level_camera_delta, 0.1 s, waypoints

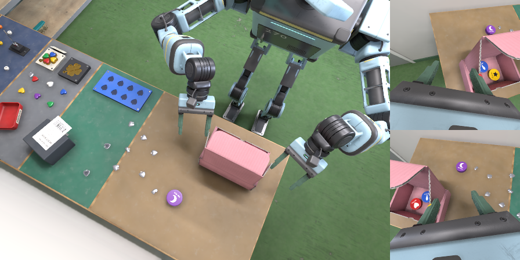R 35 829 348, -6 78 -63, -100 -4 4, 76. L 318 829 202, -48 78 -40, -62 3 79, 74. Base. Camera 1003, 4 92 39, 100 -5 0

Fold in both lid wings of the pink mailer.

R504499491498481504501 L490499498495519500501 B500501500
